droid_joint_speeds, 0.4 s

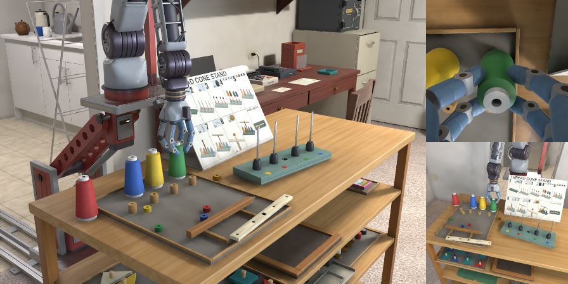R joints 20 35 131 -1 15 -109, 588 -141 97, 0 0 -100, 0 100 0, 21, tips 19 -19 146, 18 18 146, -18 18 146, -18 -18 146. Torso joints 535. Base. Camera 1521 -1093 564, -61 73 -32, 77 64 0

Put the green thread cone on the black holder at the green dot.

[0.00, -0.04, 0.00, 0.00, 0.04, 0.00, 0.96, -0.002, 0.007, -0.002, 0.000, -0.009, -0.005, 0.000, -0.007, -0.003, 0.000, 0.008, -0.003, 0.000, 0.000, 0.000, 0.000]
